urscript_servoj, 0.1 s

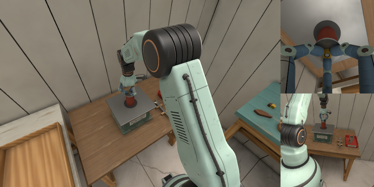R joints 3 31 86 1 54 -131, 541 -33 260, 0 0 -100, -60 80 0, 15, tips 0 -16 133, 13 7 133, -13 8 133. Torso joints 271. Base. Camera 42 171 820, 60 -34 -73, -49 -87 0
servoj([0.0607, 0.5435, 1.5069, 0.0112, 0.9499, -2.2788])
rq_move(228)
set_thumb([0.000, -0.016, 0.133])
set_index([0.013, 0.007, 0.133])
set_middle([-0.013, 0.008, 0.133])
set_torso([0.271])
set_base([0.000, 0.000, 0.0000])

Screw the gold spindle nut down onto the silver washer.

servoj([0.0605, 0.5435, 1.5075, 0.0110, 0.9489, -2.2783])
rq_move(255)
set_thumb([0.000, -0.006, 0.126])
set_index([0.001, 0.000, 0.123])
set_middle([-0.001, 0.000, 0.123])
